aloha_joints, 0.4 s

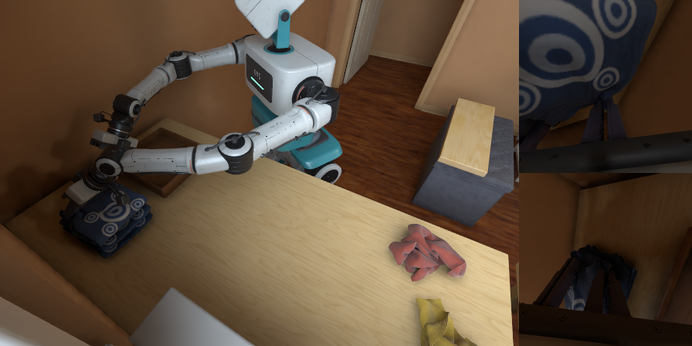R joints 87 6 -89 55 -105 47 -72, 719 63 69, 57 40 -72, -58 -42 -70, 7. L joints 86 16 -83 41 -102 45 -18, 808 138 70, 68 -24 -70, 58 75 31, 7. Torso joints 208. Base. Camera 518 787 690, -31 -64 -71, -90 43 0
[1.493, 0.275, -1.457, 0.710, -1.783, 0.781, -0.316, 0.05, 1.524, 0.104, -1.545, 0.952, -1.836, 0.817, -1.265, 0.06, 0.208, 0.000, 0.000, 0.000]

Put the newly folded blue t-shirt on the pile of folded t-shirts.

[1.504, 0.248, -1.457, 0.655, -1.785, 0.781, -0.326, 0.19, 1.536, 0.129, -1.546, 0.996, -1.829, 0.849, -1.248, 0.24, 0.208, 0.000, 0.000, 0.000]
